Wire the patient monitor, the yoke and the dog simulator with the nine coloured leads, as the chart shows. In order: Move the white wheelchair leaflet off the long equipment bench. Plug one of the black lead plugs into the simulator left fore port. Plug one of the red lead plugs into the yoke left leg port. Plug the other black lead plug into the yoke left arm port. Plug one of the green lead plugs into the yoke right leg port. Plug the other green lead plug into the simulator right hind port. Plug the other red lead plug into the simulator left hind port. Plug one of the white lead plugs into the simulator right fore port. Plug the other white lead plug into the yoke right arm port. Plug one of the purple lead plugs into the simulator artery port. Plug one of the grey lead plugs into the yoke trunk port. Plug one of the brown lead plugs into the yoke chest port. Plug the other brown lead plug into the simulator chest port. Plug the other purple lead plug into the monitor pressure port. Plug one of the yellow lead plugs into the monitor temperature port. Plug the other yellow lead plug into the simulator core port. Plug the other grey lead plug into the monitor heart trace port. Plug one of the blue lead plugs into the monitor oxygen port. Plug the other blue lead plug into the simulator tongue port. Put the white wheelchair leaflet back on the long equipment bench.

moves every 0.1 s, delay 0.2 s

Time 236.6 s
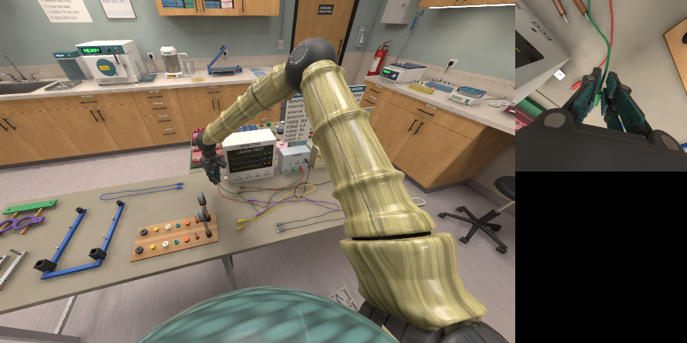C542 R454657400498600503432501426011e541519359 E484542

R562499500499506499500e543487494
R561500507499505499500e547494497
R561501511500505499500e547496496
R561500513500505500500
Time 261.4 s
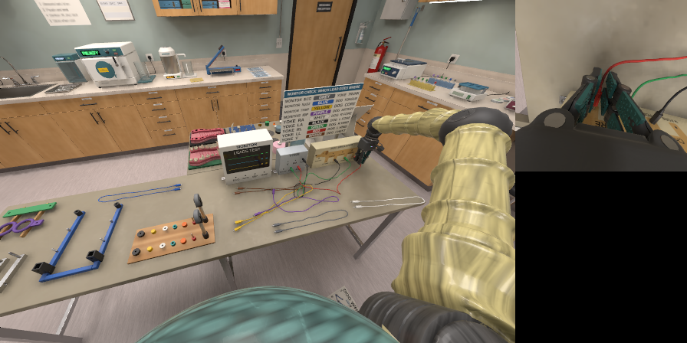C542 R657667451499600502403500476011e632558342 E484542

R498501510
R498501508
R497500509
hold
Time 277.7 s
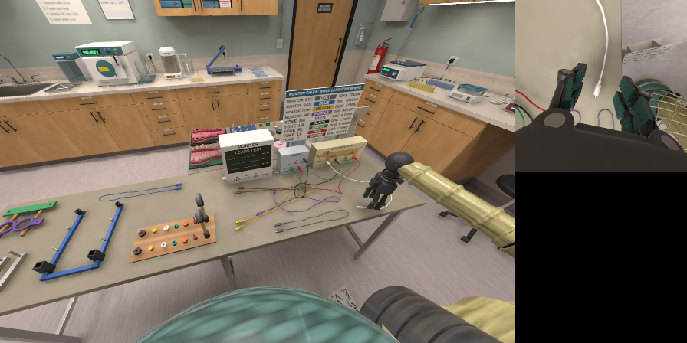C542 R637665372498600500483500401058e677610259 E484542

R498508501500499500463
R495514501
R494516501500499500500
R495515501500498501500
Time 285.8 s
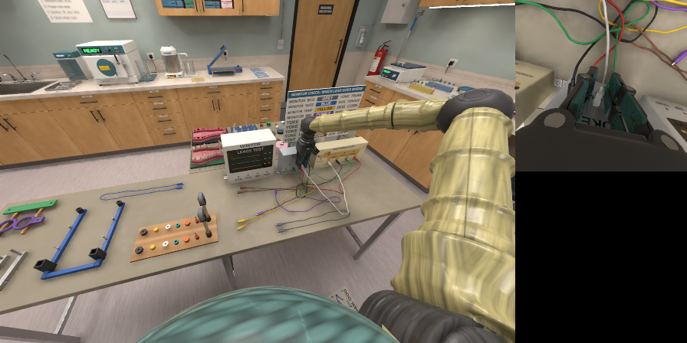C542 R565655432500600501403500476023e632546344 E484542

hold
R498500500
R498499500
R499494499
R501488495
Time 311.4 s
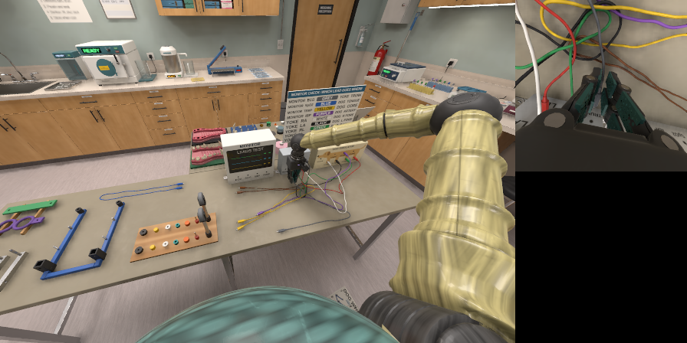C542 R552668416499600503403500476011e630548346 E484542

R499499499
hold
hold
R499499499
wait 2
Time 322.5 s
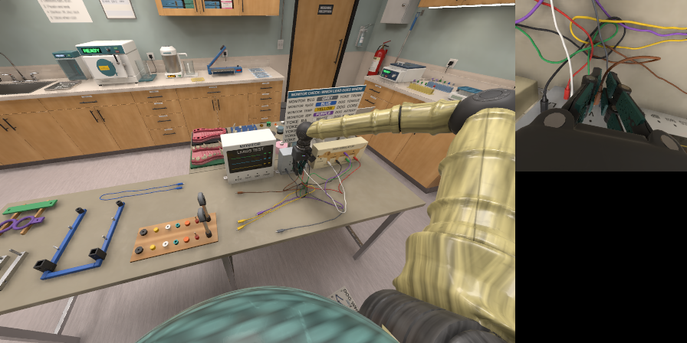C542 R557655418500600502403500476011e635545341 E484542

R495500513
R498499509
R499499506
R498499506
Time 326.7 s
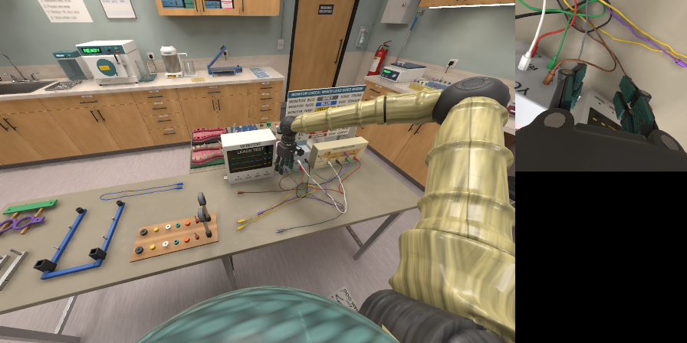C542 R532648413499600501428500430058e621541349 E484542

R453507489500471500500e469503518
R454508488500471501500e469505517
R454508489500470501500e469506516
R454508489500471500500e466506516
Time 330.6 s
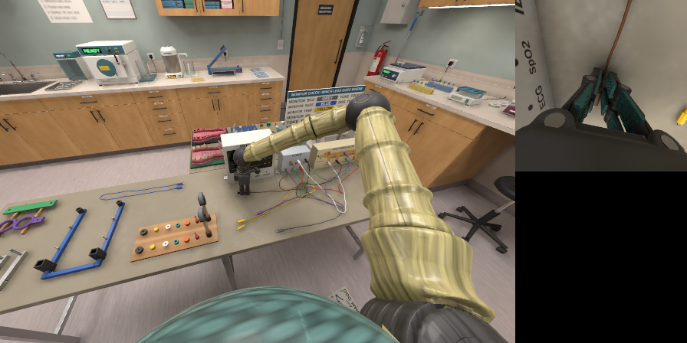C542 R487677401499600500506500400011e584555370 E484542

R500492500
R500478500
R503465500500501500500e511485494
R519463500500505500500
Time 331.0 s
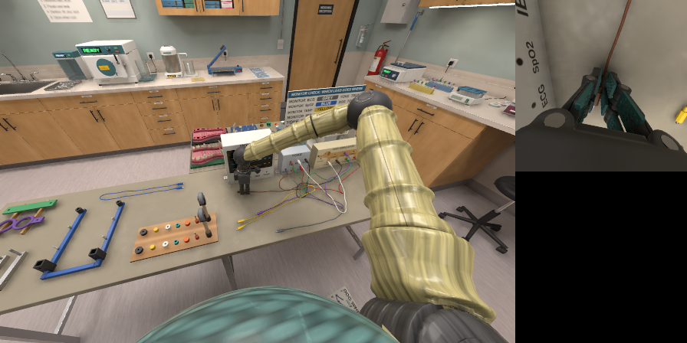C542 R487673400498600500506500400011e586552368 E484542

R537470501500510500500
R552482501499513500500e547490481
R558491502499515500500e551497479
R560497502499515500500e550500477
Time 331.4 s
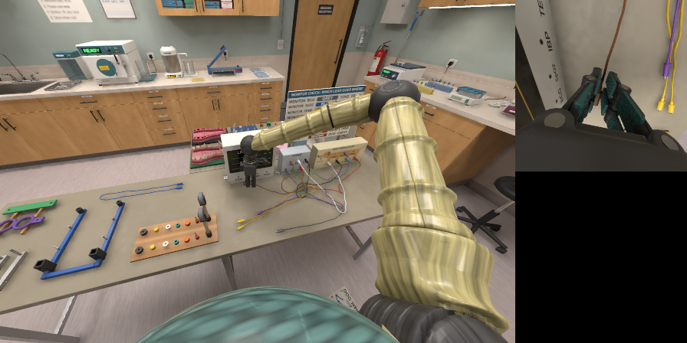C542 R501660401498600501493501400011e601546362 E484542

R559497502500515499500e549500475
R559497502500516499500e546502474
R559496501500516499500e545503472
R560497501499515499500e545506470
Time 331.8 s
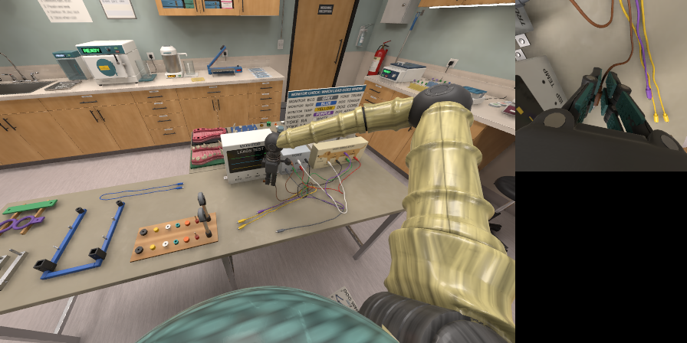C542 R527659402498600501470500405011e623546350 E484542

R559496502500515500500e543507468
R559496503500516499500e540509468
R559496504500516499500e537511468
R558495507500516499500e533510469
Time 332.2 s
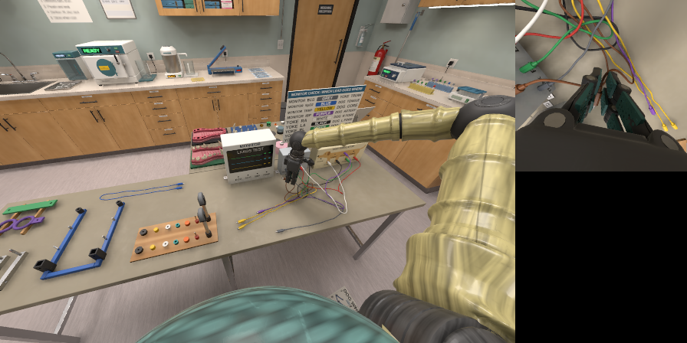C542 R553657402498600501448500414011e642550336 E484542

R558495510500516499500e530512470
R557494514500516499500e526513473
R556494517500517499500e521512477
R556494520500517499500e516510481
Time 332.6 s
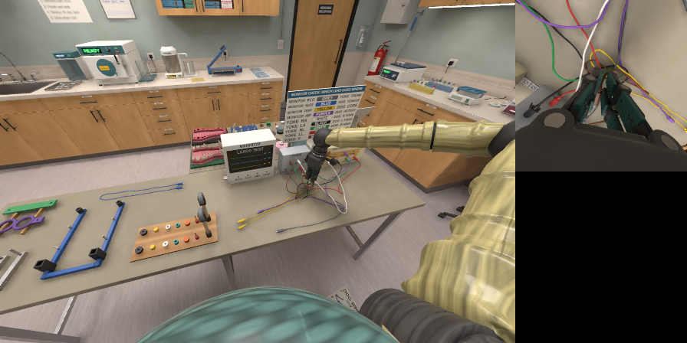C542 R582655407498600501427500432011e656556322 E484542

R555493522500517499500e512508485
R554492523500517499500e509507489
R553492523500517499500
R554493523500517499500
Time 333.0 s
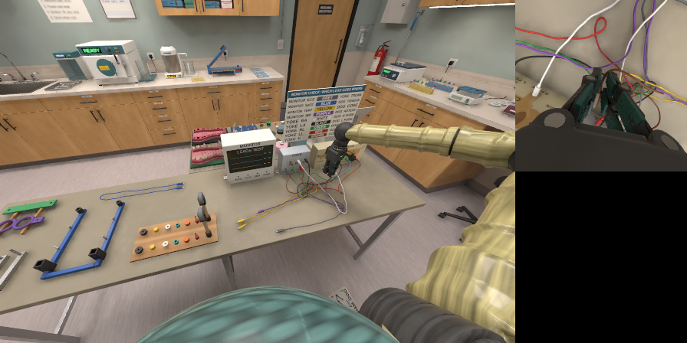C542 R606652417499600501412499453011e662560315 E484542

R552494525501516499500
R539499528501513499500
R524505530501509499500
R508509527501505499500e484497522
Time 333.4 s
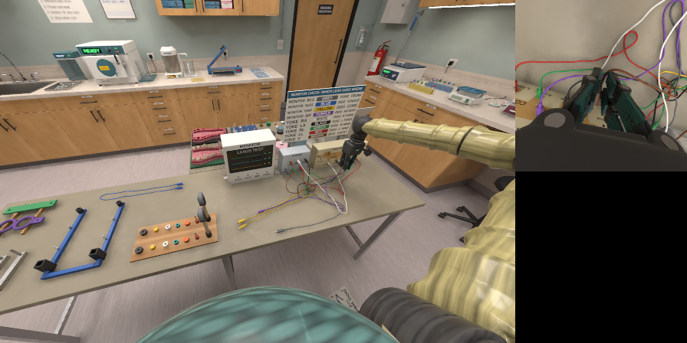C542 R625651426499600501404499472011e662560315 E484542

R497509519e486499519
R494503509e492500511
R494498502e497500504
Re500502501
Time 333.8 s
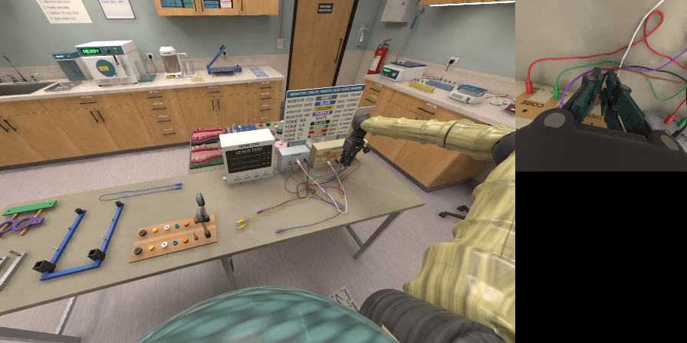C542 R625655434499600501403500476011e654558322 E484542

hold
hold
R498500499
hold
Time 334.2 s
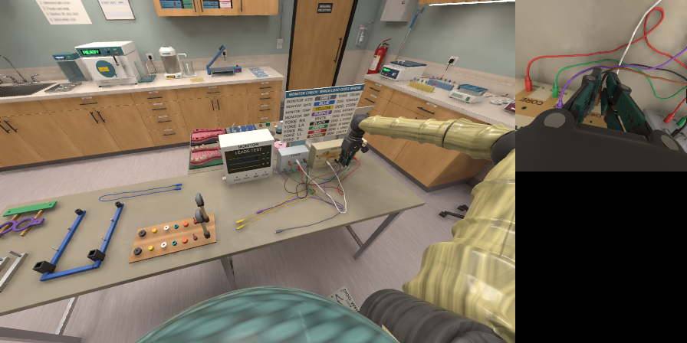C542 R624655434499600502403500476011e653558322 E484542

R499500498
R499500498
R499500499
hold
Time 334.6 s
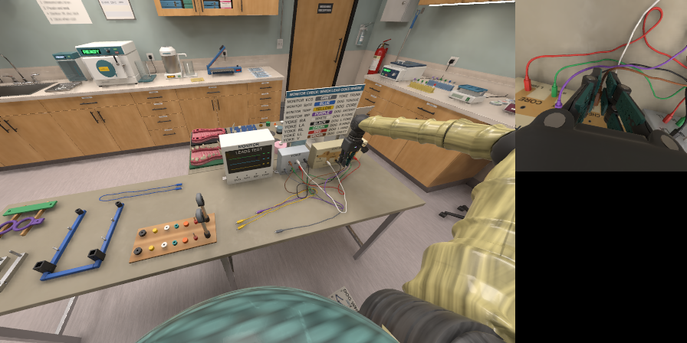C542 R624655434500600502403500476011e654558322 E484542

hold
hold
R498501507
R495500515
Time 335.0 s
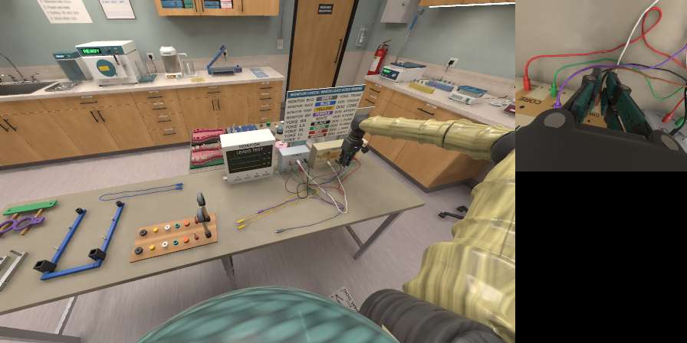C542 R626655434500600502403500476011e656559322 E484542

R495500517
R496500513
R497499509
R498499506
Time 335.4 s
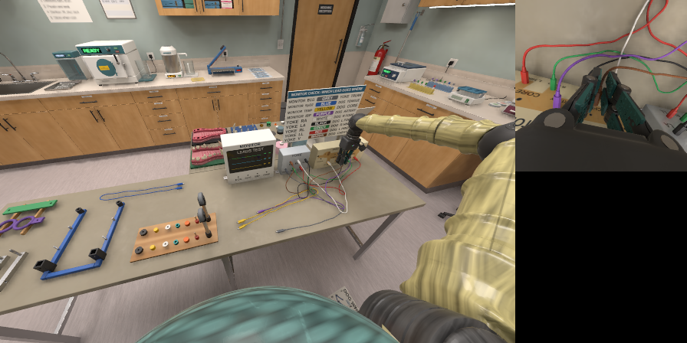C542 R625655440499600502403500476011e652557328 E484542

R498500505
R498499505
R498498505
R498498506
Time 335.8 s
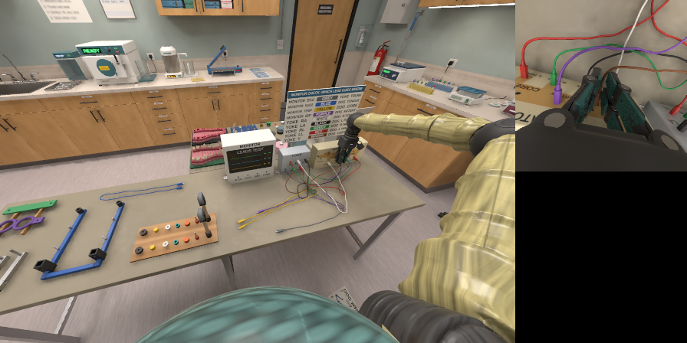C542 R624655443499600502403500476011e649557331 E484542

R497499507
R497499506
R497499506
R497500507
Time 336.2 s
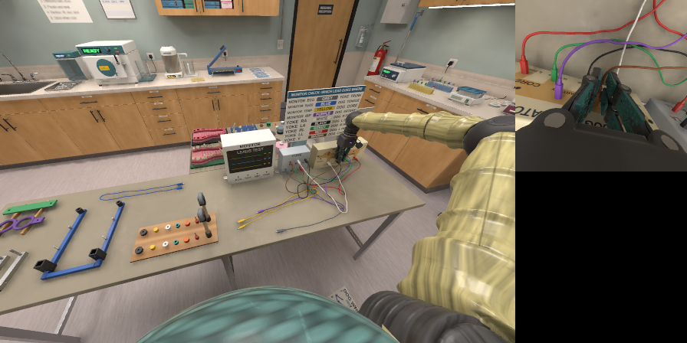C542 R624655445499600501403500476011e647557333 E484542

R497500506
hold
hold
R498500505502499500500
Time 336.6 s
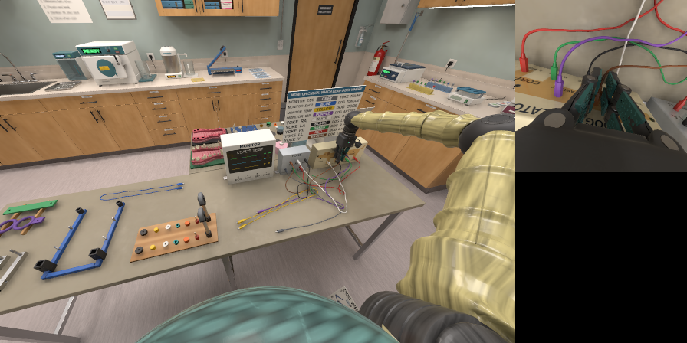C542 R623655447500600501403500476011e646557335 E484542

R498500507e500505501
Re500505501
hold
R498500502
R499500499501501500500
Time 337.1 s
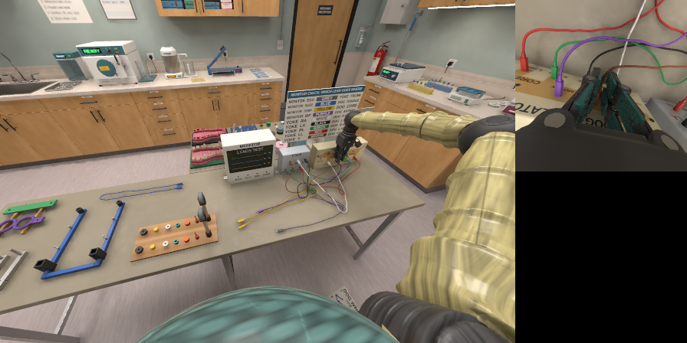C542 R623655447500600501403500475011e646558335 E484542

R499500498
R499499499500499500512
R499499498500499500500
R499499498
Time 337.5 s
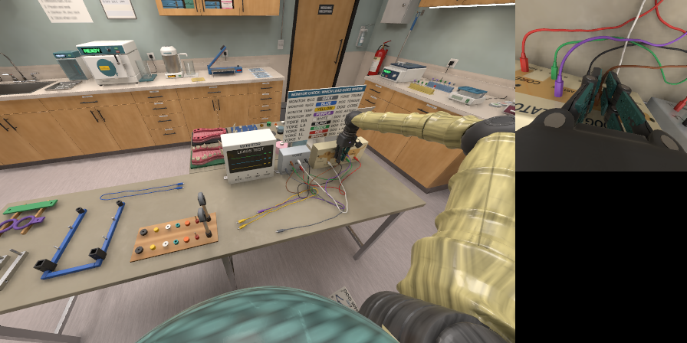C542 R624655446500600502403500476011e647557333 E484542

R500499499
hold
hold
hold
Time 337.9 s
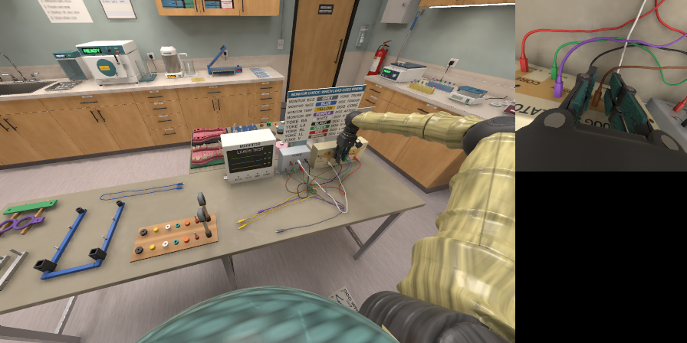C542 R624655446500600502403500476023e647557333 E484542

hold
R499499500
R498499501
hold
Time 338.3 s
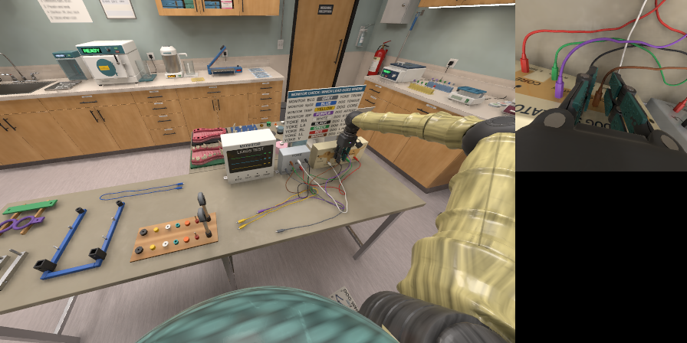C542 R624655446500600502403500476023e647558333 E484542

hold
hold
R499493498
R500487496
R502480486
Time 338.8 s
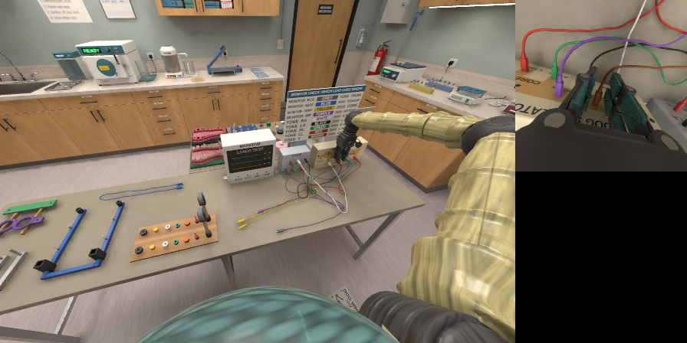C542 R624655446500600502403500476023e647557333 E484542

R502476474500499500535
R488480464500492500500
R470489459500484500500e522504474
R455498462499479500500
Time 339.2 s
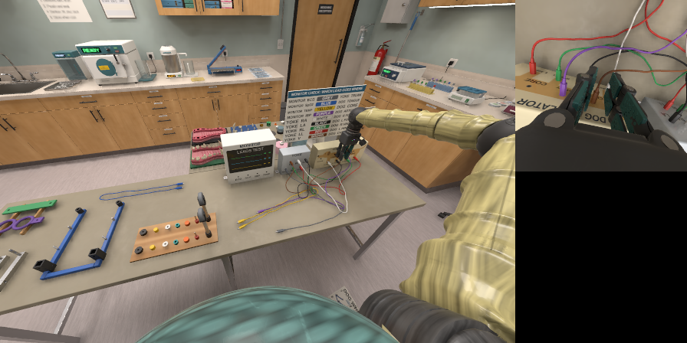C542 R624646438500600502404500474027e655555324 E484542

R447503467499477500500
R444505469500475500500
R444505469500475501500e499502502
R445505468499476501500e497501504
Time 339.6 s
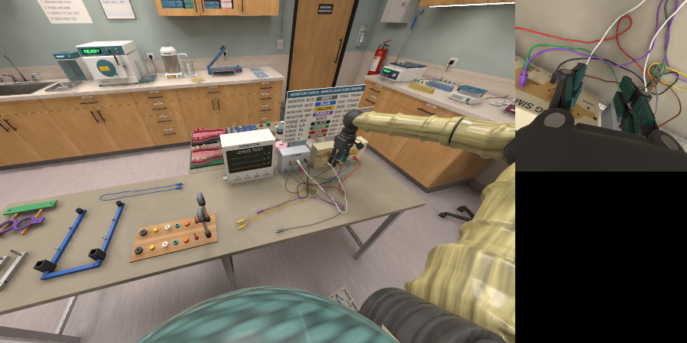C542 R603646423499600502416501445058e657555318 E484542

R445506468499476500500e494497507
R444506469500475500500e491494510
R445506470500475501500e489496513
R447506470499476502500
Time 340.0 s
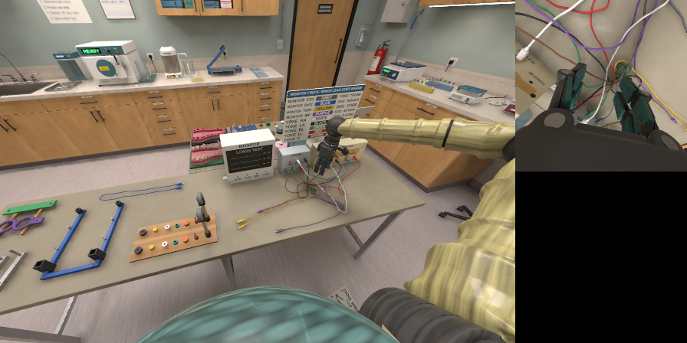C542 R578648408499600502446501416058e656553322 E484542

R448508470499476502500
R447507470500476501500e478491521
R445506469500476501500e477492522
R445506468499475501500e474493524
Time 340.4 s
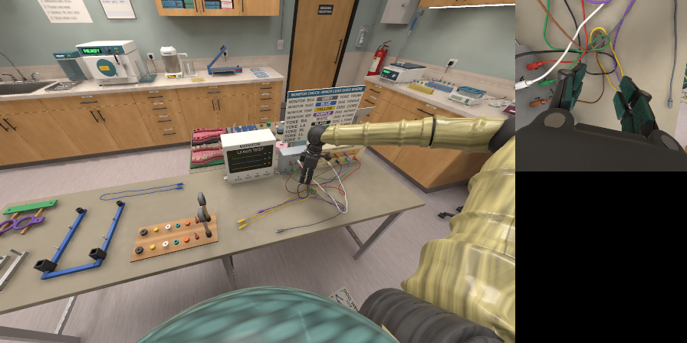C542 R558651397497600501475500403058e648549330 E484542

R446505469499475501500e469491526
R446507469499476501500e466491527
R447507470500477501500e463493527
R453514473500479501500e464498526
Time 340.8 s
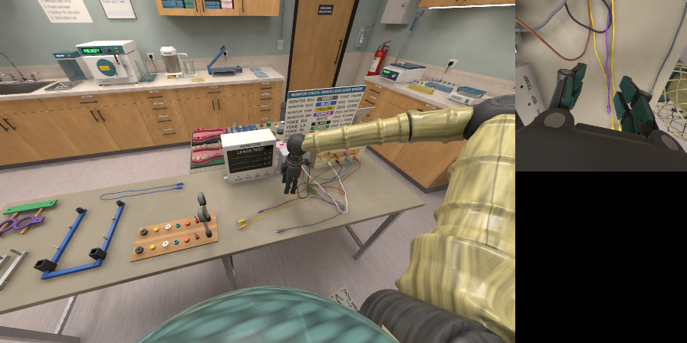C542 R535653384496600500511500401058e635545341 E484542

R462520478499483501500e467503524
R478524488499490501500e477509518
R492522496e490510510
R499514499
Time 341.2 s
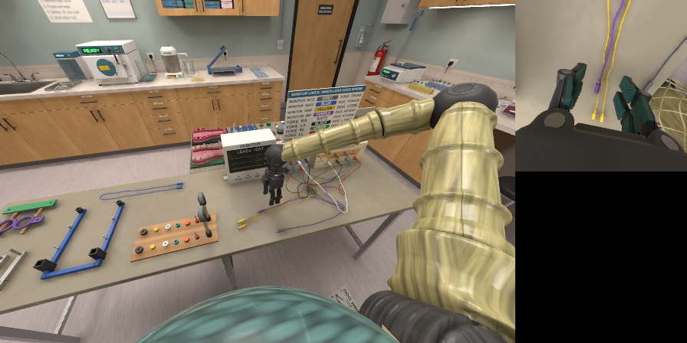C542 R517660374496600498539500408058e622545351 E484542

hold
hold
hold
R499500499501506498460
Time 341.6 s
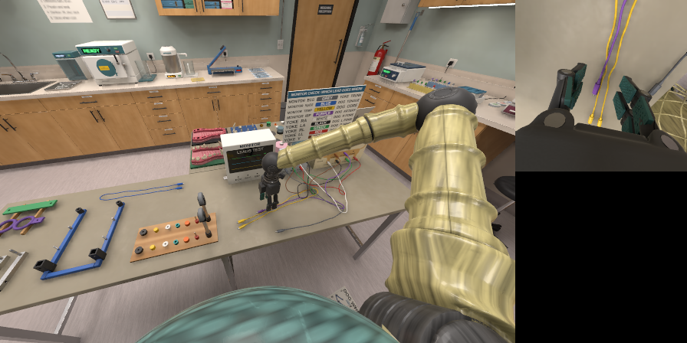C542 R516665373496600498540500408058e621548352 E484542

R498501498502513496460
R496502497502520494460
R496502495502525492462e478493510
R496502494501529491500e475495511
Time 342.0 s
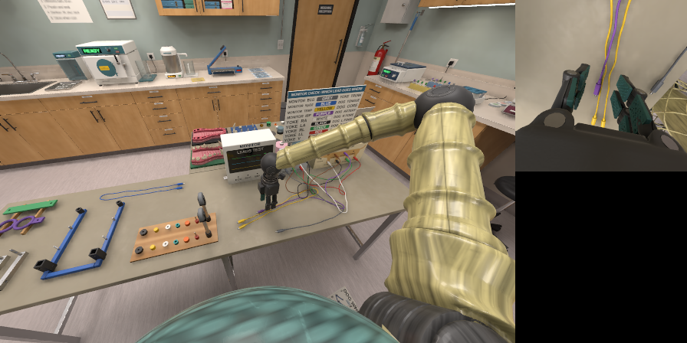C542 R515665372501600500522500403016e616545354 E484542

R496503494500531490500e472494512
R495503495498531490500e470495512
R494503494497531491500e471498511
R494503493497531491500e475501510
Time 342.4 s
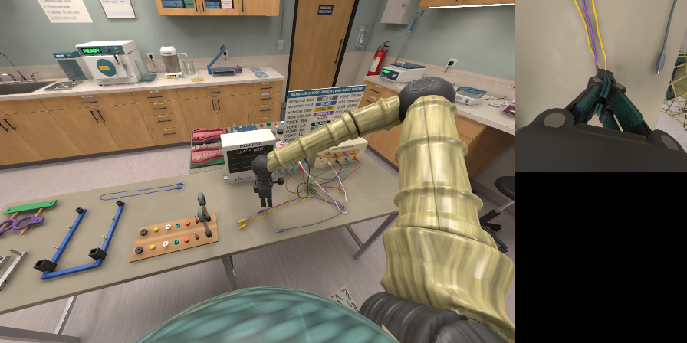C542 R514666370513599498483500401000e604543359 E484542

R495503494496531491500e480501508
R495503494494531492500e484505507
R495502494493531492500e490507506
R495502494493530494500e494508504
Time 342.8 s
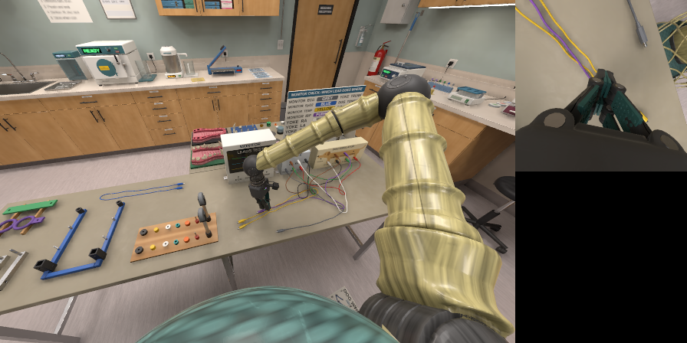C542 R511668367523595481435500424000e596543363 E484542

R495503494493528495500e499509503
R496502495494522496500e502509502
R497502497496516498500
R498506498498508499500
